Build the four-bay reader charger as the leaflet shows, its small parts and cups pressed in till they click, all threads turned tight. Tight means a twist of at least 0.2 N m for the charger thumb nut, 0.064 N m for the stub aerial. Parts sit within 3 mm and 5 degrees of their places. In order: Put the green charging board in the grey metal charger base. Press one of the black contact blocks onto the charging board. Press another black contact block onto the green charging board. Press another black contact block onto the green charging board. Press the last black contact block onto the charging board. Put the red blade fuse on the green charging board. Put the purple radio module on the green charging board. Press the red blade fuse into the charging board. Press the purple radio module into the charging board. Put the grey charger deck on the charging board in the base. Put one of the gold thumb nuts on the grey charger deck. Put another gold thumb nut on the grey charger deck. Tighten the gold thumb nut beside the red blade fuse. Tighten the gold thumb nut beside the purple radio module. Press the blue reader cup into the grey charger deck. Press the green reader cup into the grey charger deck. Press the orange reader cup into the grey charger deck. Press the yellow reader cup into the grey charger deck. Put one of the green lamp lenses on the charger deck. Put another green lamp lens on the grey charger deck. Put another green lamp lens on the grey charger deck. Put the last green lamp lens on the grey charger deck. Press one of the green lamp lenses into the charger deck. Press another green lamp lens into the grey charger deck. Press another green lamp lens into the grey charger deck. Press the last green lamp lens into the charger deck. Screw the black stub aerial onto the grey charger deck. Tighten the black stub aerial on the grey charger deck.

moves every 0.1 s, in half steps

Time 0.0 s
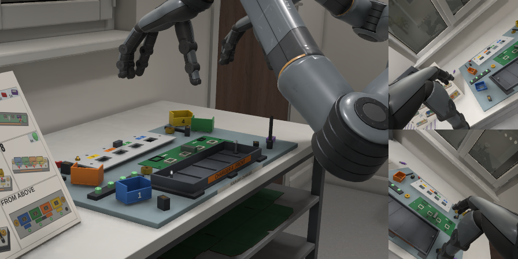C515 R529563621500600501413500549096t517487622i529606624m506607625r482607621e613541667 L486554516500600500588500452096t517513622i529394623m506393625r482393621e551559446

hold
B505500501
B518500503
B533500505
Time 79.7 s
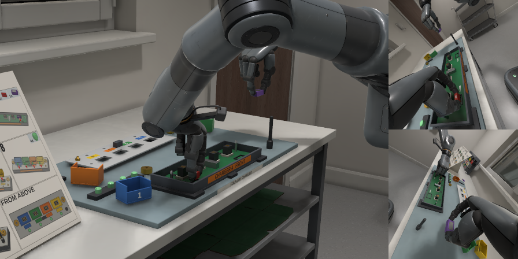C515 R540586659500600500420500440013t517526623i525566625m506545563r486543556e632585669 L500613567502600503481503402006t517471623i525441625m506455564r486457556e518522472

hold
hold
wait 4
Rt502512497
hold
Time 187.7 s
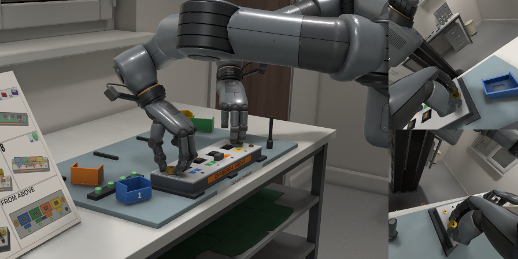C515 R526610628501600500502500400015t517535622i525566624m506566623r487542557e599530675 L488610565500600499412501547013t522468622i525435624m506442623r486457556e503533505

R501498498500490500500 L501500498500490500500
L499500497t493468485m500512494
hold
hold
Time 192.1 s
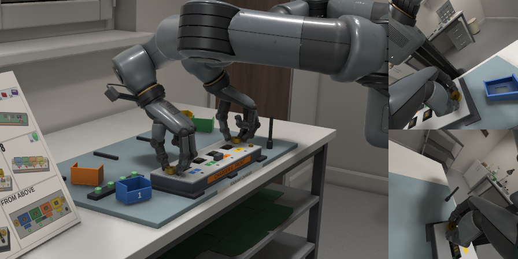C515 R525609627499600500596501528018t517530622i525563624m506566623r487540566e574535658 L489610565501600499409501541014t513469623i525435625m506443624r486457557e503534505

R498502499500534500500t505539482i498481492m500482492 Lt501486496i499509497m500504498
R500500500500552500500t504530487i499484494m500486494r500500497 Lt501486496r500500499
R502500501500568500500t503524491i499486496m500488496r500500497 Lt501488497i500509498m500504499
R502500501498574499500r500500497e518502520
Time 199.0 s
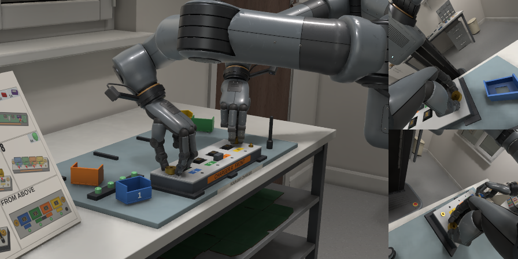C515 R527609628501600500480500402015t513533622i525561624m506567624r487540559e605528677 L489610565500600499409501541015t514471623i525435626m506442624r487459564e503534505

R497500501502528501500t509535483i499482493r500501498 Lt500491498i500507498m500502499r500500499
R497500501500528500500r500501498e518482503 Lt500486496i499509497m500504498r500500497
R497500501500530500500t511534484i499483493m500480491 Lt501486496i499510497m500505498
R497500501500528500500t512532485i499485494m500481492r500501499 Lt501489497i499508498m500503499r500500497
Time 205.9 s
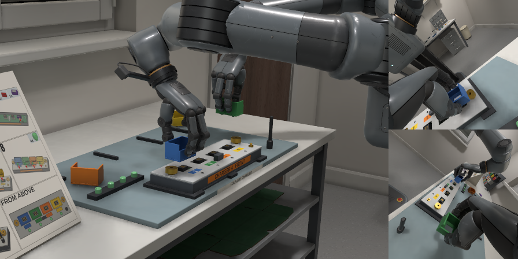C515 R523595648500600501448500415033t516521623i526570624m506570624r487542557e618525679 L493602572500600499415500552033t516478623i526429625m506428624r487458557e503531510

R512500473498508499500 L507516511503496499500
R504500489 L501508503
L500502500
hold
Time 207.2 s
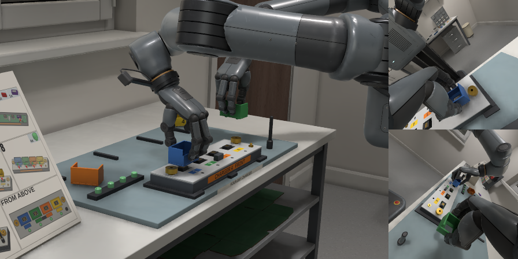C515 R525595644500600500445500416033t516521623i526570624m506570624r487542557e619524679 L494604573500600499414501551033t516478623i526429625m506428624r486458557e503532511

L500506500497498501500t505468489r500499500
Rt505533489m500485495r500501499 L500508500499498502500
L500508500499498502500
L498508499497498501500
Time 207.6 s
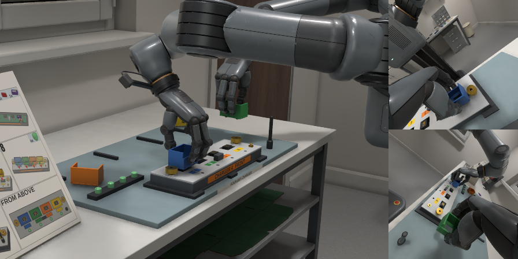C515 R525596644500600500445500416033t517521623i526570625m506570624r486543556e619524679 L494606573499600498413500550033t517478623i526429625m506428624r486457557e503533511

L500508500
L500510500e500496504
L500510500
L501510498
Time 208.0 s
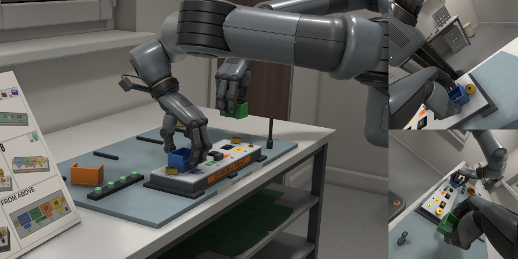C515 R525595644500600500445500416033t517521623i526570625m506570624r486543556e619523679 L494608573499600497413500549033t517478623i526429625m506428624r486457557e503533512

L501514498
L501518498
L501522498
L500526500
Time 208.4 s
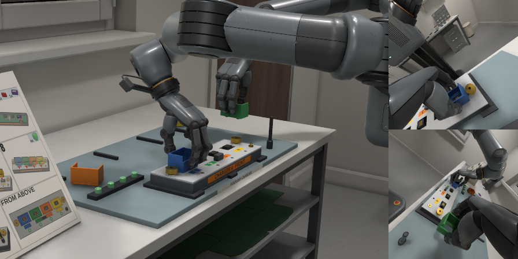C515 R525595644500600500445500416033t517521623i526570625m506570624r486543556e619523679 L494608573498600498413500549033t517478623i526429625m506429624r486457557e503533512

L498530499
L499534497
L499538497
L499542497
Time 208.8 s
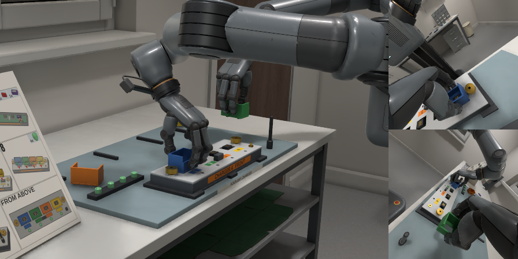C515 R526595644500600500445500416033t517521623i526570625m506570624r486543556e619523679 L494609573498600498413499549033t517478623i526429624m506429623r486457557e503534512

L496504500t503468490
hold
L497508501500500500500
L498506499
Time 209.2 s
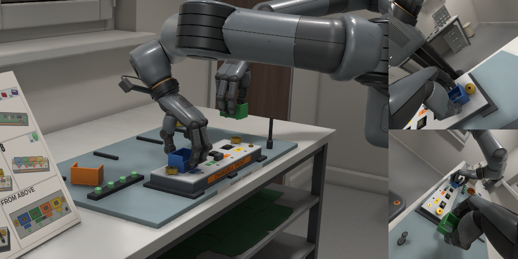C515 R525596644500600500445500416033t517521623i526570625m506570624r486543556e619524679 L494608573499600498413500549033t517478623i526429625m506428624r486457557e503534512

L498506499
hold
R498502499 Lt503476494i499514497m500512497
R497502497500504500500 L501502498t501492499i500505499m500504499
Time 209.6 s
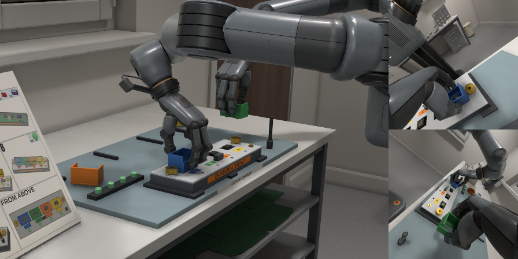C515 R525595644500600500445500416033t517521623i526570625m506570624r486543556e619523679 L494608573499600498413500549033t517478623i526429625m506428624r486457557e503534512

R495502490500508500500 L501498498t500501500i500499500m500499500
R489500472500520500500 L498498499
R485500456501534498500 L498496499t500501500i500498500m500498500
R480500445500544500500e487466489 L500494500t500502500i500498500m500498500
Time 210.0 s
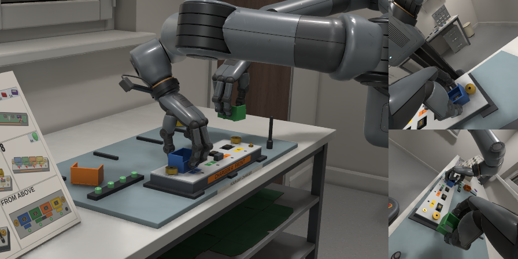C515 R523596639501600500433500426033t517521623i526570625m506570624r486543556e619522678 L494608573499600498413500549038t516480623i526426625m506426624r486457557e503534512

R478500438502548501500e482462487 L500490500t500506500i500495500m500495500r500501501
R479500437502548501500 L501486498t500505500m500495500r500501505
R479500437500546500500 L501476498t500503500m500498500r500501505
R480500435497546501500e467524503 L500466500r500501505
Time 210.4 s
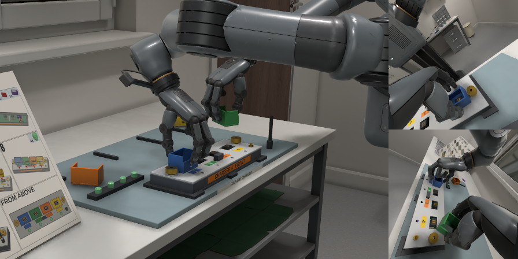C515 R518596626501600501411501454033t517521623i526570625m506570624r486543556e613516676 L494604573498600498413500549047t516485623i526422625m506421624r487458561e503532511

R479500432499552502500e456546505 L496462499500496500500r500501505
R472500426500562500500 L487458495500486500500t500499500r500501504
R466500415499566502500 L473464488501474498500t500494500i500505500m500505500r500501503
R464500409499568502500 L455480479501458498500t500489500i499510500m500510500e505488476
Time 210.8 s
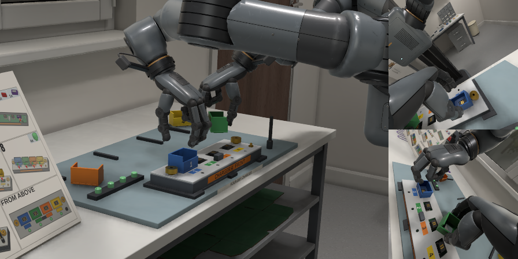C515 R512596609501600500400501496033t517521623i526570625m506570624r486543556e597524673 L491596572499600498408500540044t516484623i526423625m506423624r487459566e503529508

R467506413499568502500 L444494473500446500500t501493500i500504500m500503500
R470516420502564501500e387516419 L437498470502438501500t501501500i500501500m500501500
R476526433502552501500e408514421 L433500468502434501500t500498500i500503500m500503500
R483534453500536500500 L429500467502432501500t500492499i499506499m500505499r500500499
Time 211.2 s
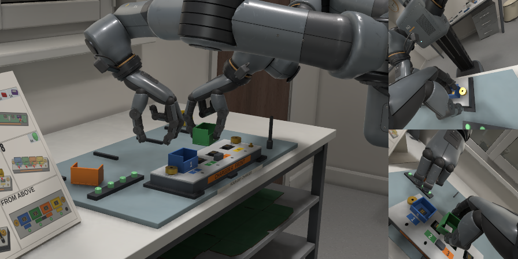C515 R505599592500600500409500541033t517521623i526570625m506570624r486543556e574528657 L477595565500600498400500495033t517478624i526429625m506428624r487460567e504529501

R491534473500522500500 L431498468502432501500t500499500i500502500m500501500r500500501
R497522490500510500500 L434498471502434501500t500498500i500502500m500501500r500500501e507498471
R501510498 L440500473502440501500t501488497i499507498m500506498r500500498e507496475
L451498477501452503500t500498500i500502500m500501500r500500499
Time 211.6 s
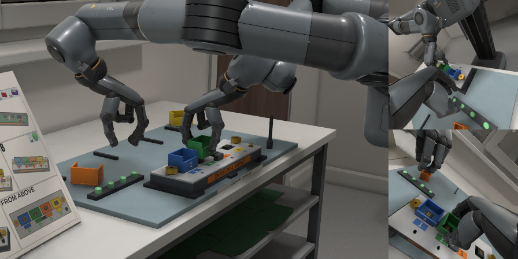C515 R504604588500600500414500551033t517521623i526570625m506570624r486543556e569531652 L463595559500600499415500448021t517471623i525434624m506433624r487460567e506529495

L464498482499466502500t500503501i500498501m500499501
R500500500 L480500490500480500500r500500501
L493500497500492500500
L498500499t500502500i500499500
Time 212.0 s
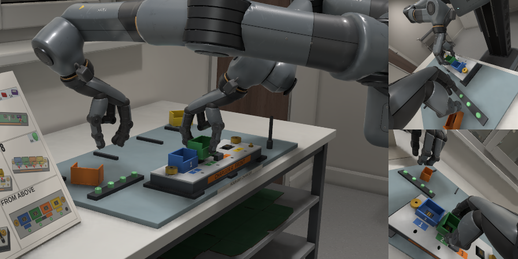C515 R504604588500600500414500550033t517521623i526570625m506570624r486543556e569531652 L457595556500600499425500434025t517474624i525433625m506432625r487460566e506529493

hold
hold
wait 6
R499500502
R497504501499502502500
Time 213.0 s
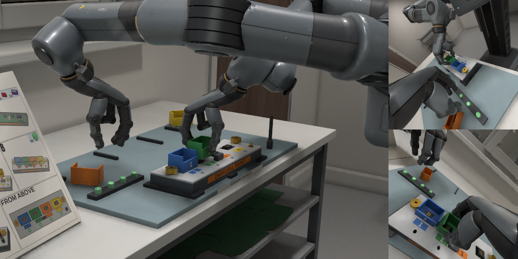C515 R503604588500600500414500551033t517521623i526570625m506570624r486543556e569531652 L457595556500600499425499434026t517475624i525432625m506432625r487460566e506529493

R497506503
R497506503
R496506505
R494506504
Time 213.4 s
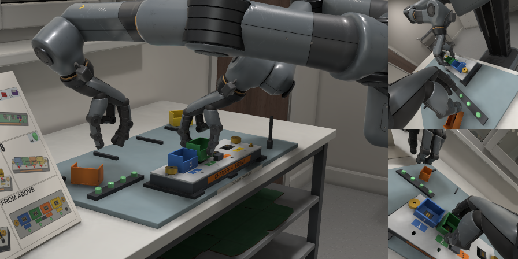C515 R503606589500600500414500551033t517521623i526571625m506571624r486543556e569532652 L457595556500600499425499434026t517475624i525432625m506432625r487460566e506529493

R497506503
R500508500
R500510500
R500512500
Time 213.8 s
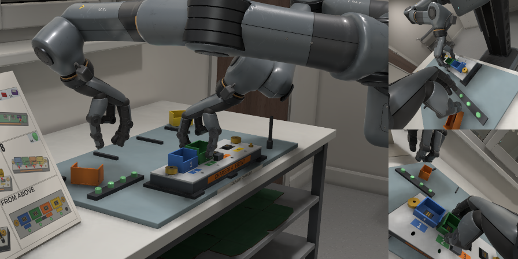C515 R502608589499600500414500551033t517521623i526570625m506570624r486543556e568533652 L457595556500600499425499434026t517475624i525432625m506432625r487460566e506529493

R500510500
R500514500
R500518500500500500500
R500522500
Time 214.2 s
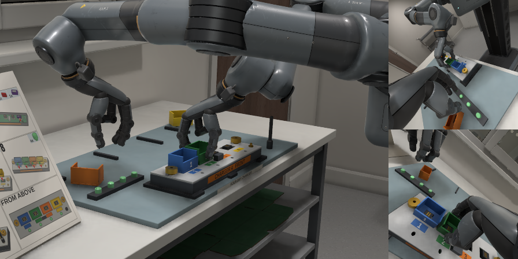C515 R502608589498600500414498551033t517521623i526570625m506570624r486543556e568534652 L458594556500600499425499434026t517475624i525432625m506432625r487460566e506529493

R500526500
R500530500t503532490
R500534500
R502538501
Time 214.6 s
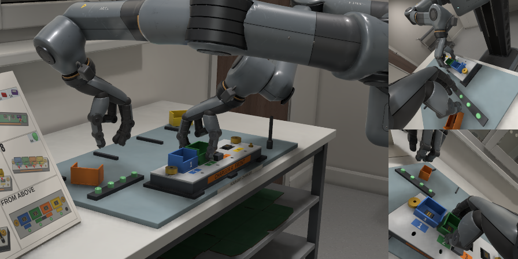C515 R502608589498600500414498551033t516521623i526570624m506570624r486543556e568535652 L458594556500600499425499434026t517475624i525432625m506432625r487460566e506529493

R501542503
R501546503
R496502500500500500500
R496502500 L493506502
